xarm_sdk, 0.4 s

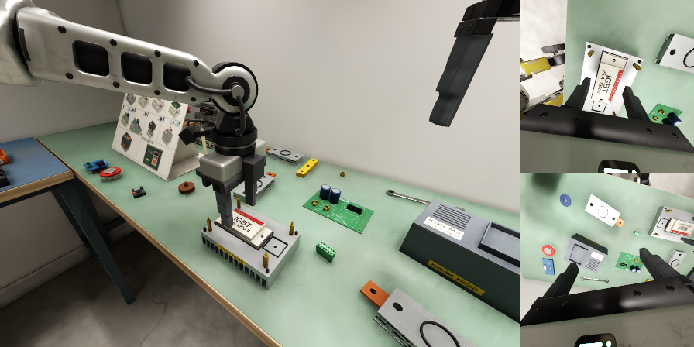R 361 -180 281, 0 0 -100, 0 100 0, 110. L 409 112 84, 0 0 -100, 92 -38 0, 58. Base. Camera 129 17 328, 85 17 -50, 19 -98 0
right.set_servo_cartesian([360.8, -180.2, 281.4, 180.0, 0.0, -180.0])
right.set_gripper_position(850)
left.set_servo_cartesian([409.1, 111.6, 84.0, 179.9, 0.1, 67.6])
left.set_gripper_position(452)
base.move(0.0, 0.0, 0.0)

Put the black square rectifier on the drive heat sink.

right.set_servo_cartesian([360.7, -180.1, 281.5, 180.0, 0.0, -180.0])
left.set_servo_cartesian([425.9, 164.5, 106.3, 180.0, 0.3, 94.3])
